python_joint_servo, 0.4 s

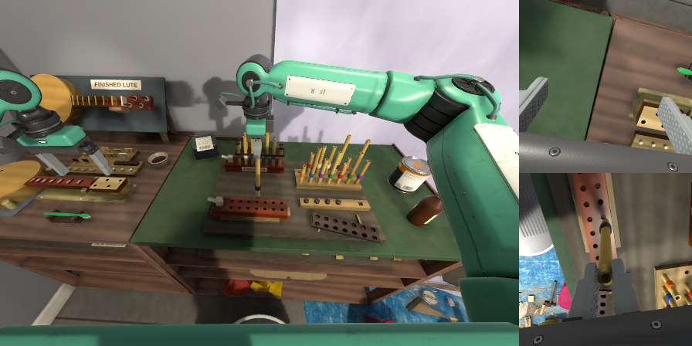R joints 104 17 -90 93 -77 94 -11, 559 7 1199, 0 -1 -100, 100 -4 0, 14. L joints 102 79 -85 110 98 -105 32, 481 468 1200, 0 0 -100, 0 100 0, 110. Torso joints 728. Base. Camera 137 3 1523, 72 -1 -70, -1 -100 0
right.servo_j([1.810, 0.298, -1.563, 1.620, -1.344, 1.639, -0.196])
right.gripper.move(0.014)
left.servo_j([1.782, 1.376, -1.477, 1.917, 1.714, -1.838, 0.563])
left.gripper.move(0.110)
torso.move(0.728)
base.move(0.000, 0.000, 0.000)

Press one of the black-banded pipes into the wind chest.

right.servo_j([1.796, 0.293, -1.570, 1.634, -1.356, 1.623, -0.180])
right.gripper.move(0.000)
base.move(0.000, 0.000, 0.001)
